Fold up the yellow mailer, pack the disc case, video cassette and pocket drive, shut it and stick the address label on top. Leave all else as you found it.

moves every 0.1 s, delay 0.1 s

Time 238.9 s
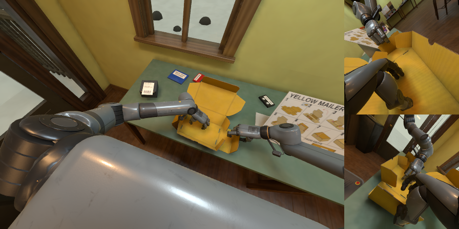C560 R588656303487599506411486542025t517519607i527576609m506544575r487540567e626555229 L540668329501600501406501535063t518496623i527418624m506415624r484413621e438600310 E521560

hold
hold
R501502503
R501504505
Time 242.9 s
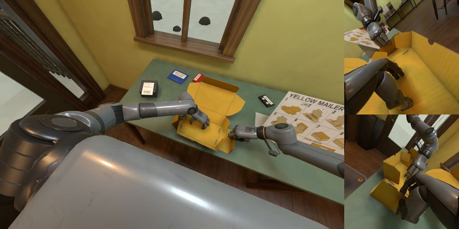C560 R588659303493600504410492543000t518534606i524550607m506544568r487540562e626556231 L540668329501600501407501535063t518496623i527418624m506416624r484413621e438600310 E521560

R499504501499499499500m500500497r500500497
R499498501496499494500
R498490502494499490500i499480484m500501498r500501498
R492481505495499490500
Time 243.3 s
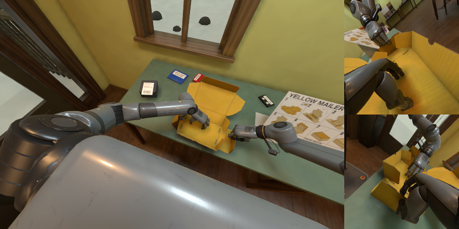C560 R588658302499600500410499544000t518534607i524549608m506544565r487540559e625554232 L540668329501600501407501536063t518496623i527418624m506416624r484413621e438600310 E521560

R484475508495498491500
R475474513495498492500t504523485i499481483m500500499r500501499e494469528
R466476517495499492500
R457484521495499492500
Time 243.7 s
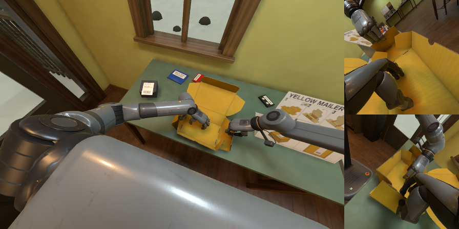C560 R581647306514599494411515544000t517533608i524549608m506545564r487542557e624541240 L540669329501600501407501536063t518496623i527418624m506416624r484413621e438600310 E521560

R452493523494498492500
R455503521495498493500
R463510518497499496500
R472512513498499499500t504523487i498479480r500501499
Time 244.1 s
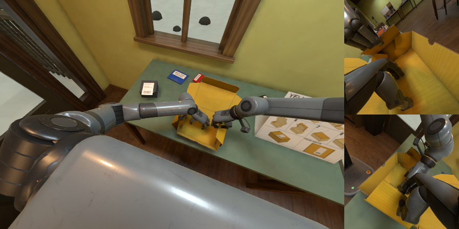C560 R563644315526596488414529542000t517533606i524551610m506545563r487542557e615532263 L540669329501600501407501536063t518496623i527418624m506416624r484413621e439600310 E521560

R480512509
R489509505t504522488i498477478
hold
R498504500
